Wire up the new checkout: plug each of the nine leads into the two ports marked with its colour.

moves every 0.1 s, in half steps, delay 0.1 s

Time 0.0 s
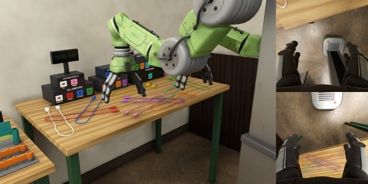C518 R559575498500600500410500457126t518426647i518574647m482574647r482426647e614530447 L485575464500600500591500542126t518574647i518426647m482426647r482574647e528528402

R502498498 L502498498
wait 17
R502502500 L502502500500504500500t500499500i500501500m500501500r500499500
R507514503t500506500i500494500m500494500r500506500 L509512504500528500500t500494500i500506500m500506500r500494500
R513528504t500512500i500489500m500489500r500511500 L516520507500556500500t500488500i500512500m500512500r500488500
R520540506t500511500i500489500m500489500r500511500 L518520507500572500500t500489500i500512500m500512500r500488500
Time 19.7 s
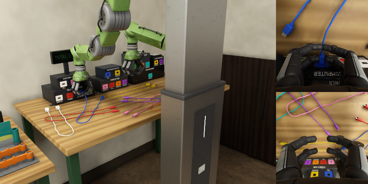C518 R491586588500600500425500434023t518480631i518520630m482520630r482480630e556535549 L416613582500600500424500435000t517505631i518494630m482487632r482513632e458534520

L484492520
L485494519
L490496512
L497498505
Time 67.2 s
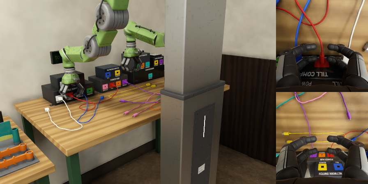C518 R489585607500600500425500434024t518480630i518520630m482520630r482480630e547532557 L404614572500600500424500435025t519520631i518480631m482480631r482520631e454534516

L506480487
L510464469
L512470438
L508484409500502500500t500503500i500497500m500497500r500503500
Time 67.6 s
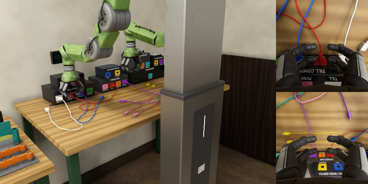C518 R488586607500600500425500434024t518480630i518520630m482520630r482480630e547532557 L405609568500600500424500435024t519520631i518480631m482480631r482520631e457536512

L486496397500508498500
L456500403500512498500i500497500m500497500
L431502418498514500500
L415504433498514500500
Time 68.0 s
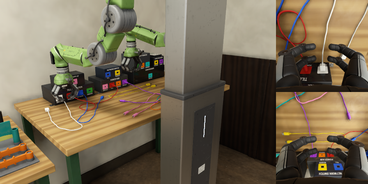C518 R489585607500600500425500434024t518480630i518520630m482520630r482480630e547532557 L400608547500600501420501440030t519523631i518477631m482477631r482523631e461540501

L410508457498512500500
L414512476498508502500
L434512495498504502500
L454508505
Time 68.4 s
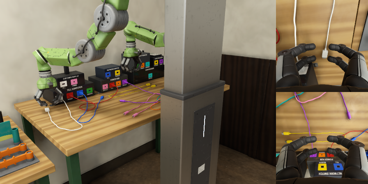C518 R488586607500600500425500434024t518480630i518520630m482520630r482480630e546532557 L381611539501600500416501446030t519523631i518477631m482477631r482523631e449536502

L477502507
hold
hold
hold
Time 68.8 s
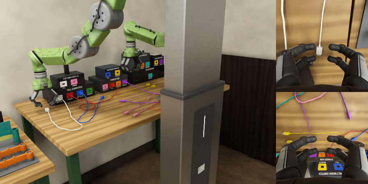C518 R488585607500600500425500434024t518480630i518520630m482520630r482480630e547532557 L376612540500600500416500446030t519523631i518477631m482477631r482523631e443533504

hold
hold
L502500502
hold
hold
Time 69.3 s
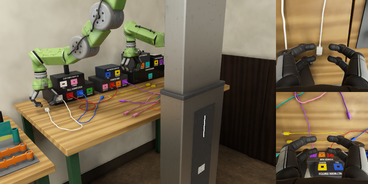C518 R488585607500600500425500434024t518480630i518520630m482520630r482480630e547532557 L377612540500600500416500446030t519523631i518477631m482477631r482523631e443533504

L502498500
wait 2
L510514498500508500500
L518530498500514500500
L516540499500510500500
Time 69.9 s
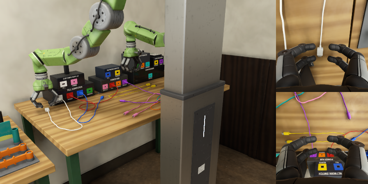C518 R488585607500600500425500434024t518480630i518520630m482520630r482480630e547532557 L378615540500600500414500449030t519523631i518477631m482477631r482523631e443533504

L506540499t500497500i500503500m500503500r500497500
L502530498t500495498i500506497m500506497r500494497
L502518498t500498500i500502500m500502500r500498500
L502508500t500496498i500506497m500506497r500494497
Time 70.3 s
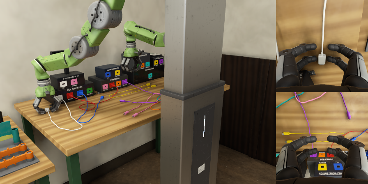C518 R488585607500600500425500434024t518480630i518520630m482520630r482480630e547532557 L379622540500600500413500452024t519520630i518480630m482480630r482520630e442533505

Lt500492496i500512494m500512494r500488494
Lm500512494r500488494
Lt500504502i500495503m500496503r500505503
L500498500t500503504i500496505m500496503r500504503
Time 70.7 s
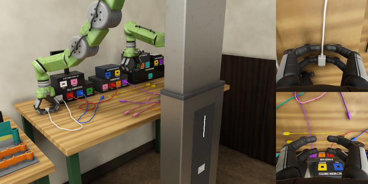C518 R488585607500600500425500434024t518480630i518520630m482520630r482480630e547532557 L379623540500600500413500451006t519513626i518490625m482484628r482516628e442533505

Lt500500504i500499505m500497503r500503503
Lt500496502i500503502
Lt500495501i500504501
Lt500496500i500504500
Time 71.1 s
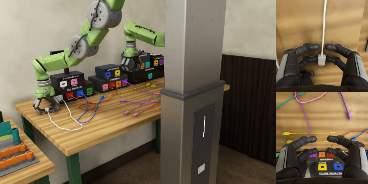C518 R489585607500600500425500434024t518480630i518520630m482520630r482480630e547532557 L378622541500600500413500451011t519514630i518487630m482482630r482518630e442533505

Lt500497500i500505500
Lt500497500i500505500
Li500504500
Lt500497500i500505500
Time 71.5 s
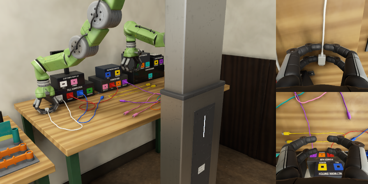C518 R489585607500600500425500434024t518480630i518520630m482520630r482480630e546532557 L378622541500600500413500452001t519510630i518492630m482482630r482518630e442533505

hold
Lt500497500i500505500
Lt500497500i500505500
Lt500496497i500509495m500509496r500491496
Lt500485487i500524480m500526483r500474483
Lt500476477i500534463m500536469r500464469
Lt500474476i500535460m500536466r500464466
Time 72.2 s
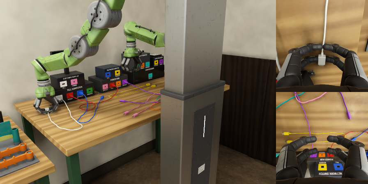C518 R489585607500600500425500434024t518480630i518520630m482520630r482480630e546532557 L379623541500600500413500451000t519508630i518495630m482484629r482515629e442533506

Lt500476479i500533464m500537467r500463466
L504496497i500534463m500538466r500462466
L504490497t501477479i500535463
L504478497
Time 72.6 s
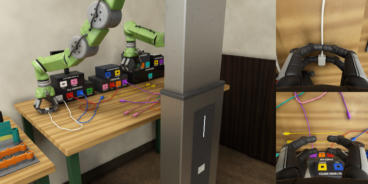C518 R488585607500600500425500434024t518480630i518520630m482520630r482480630e547532557 L379623540500600500413500452000t518505628i518497628m482484629r482516629e442533505

L504470497t500476479m500538465r500462465
L505466495r500462464
L505468497i500535462
L504478497
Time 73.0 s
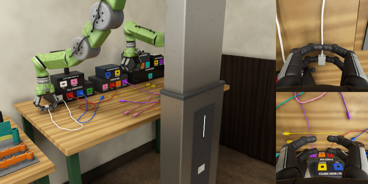C518 R488585607500600500425500434024t518480630i518520630m482520630r482480630e547532557 L379617540500600500413500452000t518505629i518497629m482484630r482516630e445534504

Lt500475477
hold
hold
Lt502475477
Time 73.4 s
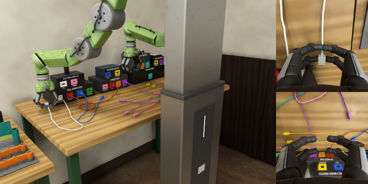C518 R488585607500600500425500434024t518480630i518520630m482520630r482480630e546532557 L379615540500600500413500451000t517505629i518497629m482484630r482516630e445535503

hold
L507496496i500535461m500538464
L522484489t499475478
L541468482
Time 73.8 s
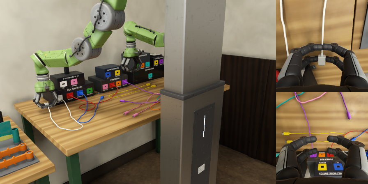C518 R488585607500600500425500434024t518480630i518520630m482520630r482480630e547532557 L380615539500600500413500452000t520505629i518496629m482484630r482515630e446535503

L563452479502494500500
L578442484502488500500t500475476
L586438501500484500500
L584440524500484500500e551508488
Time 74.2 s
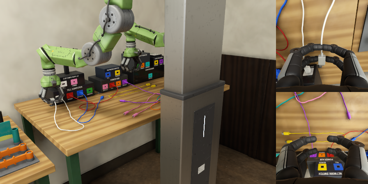C518 R488585607501600500425500434024t518480630i518520630m482520630r482480630e547532557 L391606536499600501415500448000t518505629i518496629m482484630r482515630e459540497

L573448551500482498500e529500504
L557462570500484498500e508494521
L527480582500486498500i500536460
L501496579502490498500
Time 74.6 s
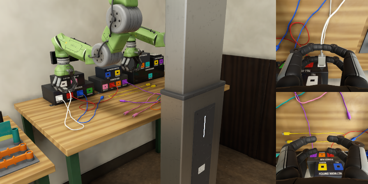C518 R489585607500600500425500434024t518480630i518520630m482520630r482480630e546532557 L407595546499600501422499438000t518504629i518496629m482484630r482515630e467540496

L488504564502494498500
L486506542
L493502518
hold
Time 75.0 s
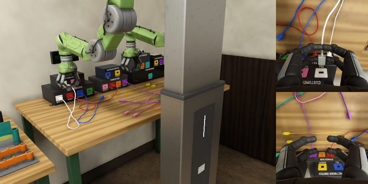C518 R488586607500600500425500434024t518480630i518520630m482520630r482480630e546532557 L405596559500600500425500434000t518504629i518496629m482484630r482515630e460537505

hold
hold
L500498500
hold
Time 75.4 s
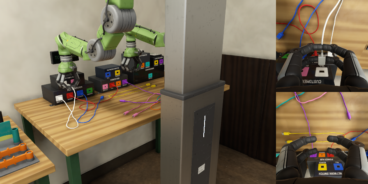C518 R489585607500600500425500434024t518480630i518520630m482520630r482480630e547532557 L405595560500600501425500434000t518504629i518496629m482484630r482515630e460537505

hold
L493498507
L487498515502500498500
L485498517
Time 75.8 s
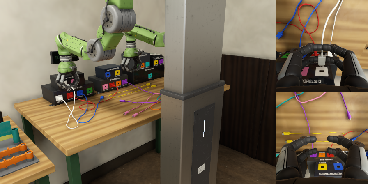C518 R488585607500600500425500434024t518480630i518520630m482520630r482480630e546532557 L404596561500600501425500434000t518504629i518496629m482484630r482515630e459536506

L487498515
L490498512
L493498507
L495496505
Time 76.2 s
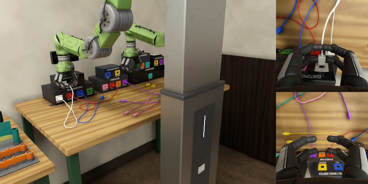C518 R488585607500600500425500434024t518480630i518520630m482520630r482480630e547532557 L401596564501600501425502434000t518504629i518496629m482484630r482515630e456534509

L497498505
L497496505
L493494507
L492494510
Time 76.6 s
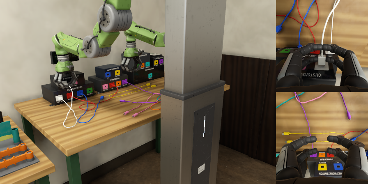C518 R489585607500600500425500434024t518480630i518520630m482520630r482480630e547532557 L400595565501600501425502434000t518504629i518496629m482484630r482515630e455534511

L490494512
hold
hold
hold
